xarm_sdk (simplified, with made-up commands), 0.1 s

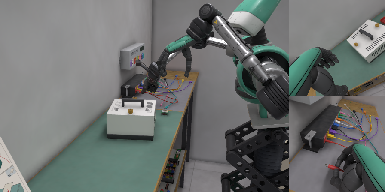R 614 -188 56, 46 -3 -89, -6 -100 0, 0, tips 18 35 106, 19 55 108, 7 44 66, -10 42 59, -21 41 53. L 373 332 307, 0 0 -100, -100 0 0, 61, tips 15 -9 125, 21 -85 126, 4 -85 125, -12 -86 122, -27 -87 110. Base. Camera 247 1326 538, 22 -93 -30, -97 -23 1
right.set_servo_cartesian([614.1, -188.3, 56.3, -179.8, -27.1, -3.8])
right.set_gripper_position(0)
right.move_thumb(17.9, 35.1, 106.1)
right.move_index(19.1, 54.6, 108.2)
right.move_middle(6.6, 44.0, 66.3)
right.move_ring(-9.7, 42.0, 58.9)
right.move_little(-21.2, 41.0, 53.5)
left.set_servo_cartesian([373.1, 331.7, 307.2, 179.9, 0.0, -90.1])
left.set_gripper_position(537)
left.move_thumb(15.3, -9.2, 124.5)
left.move_index(20.9, -85.0, 125.6)
left.move_middle(4.1, -84.7, 125.3)
left.move_ring(-12.4, -85.6, 121.6)
left.move_little(-27.0, -87.1, 109.5)
base.move(0.0, 0.0, 0.0)

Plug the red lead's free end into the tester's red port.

right.set_servo_cartesian([606.5, -198.1, 101.9, -179.8, -27.1, -1.8])
right.move_thumb(17.8, 39.2, 105.1)
right.move_index(19.7, 51.2, 106.6)
right.move_middle(6.6, 44.0, 65.4)
right.move_ring(-9.7, 42.1, 58.2)
right.move_little(-21.5, 41.0, 53.0)
left.set_servo_cartesian([373.1, 331.6, 307.6, 180.0, 0.0, -90.1])
left.set_gripper_position(538)
left.move_thumb(15.4, -8.9, 124.5)
left.move_index(20.9, -84.4, 125.6)
left.move_middle(4.1, -84.4, 125.3)
left.move_ring(-12.4, -85.8, 121.6)
left.move_little(-27.0, -87.2, 109.5)
base.move(0.2, 0.1, 0.0)
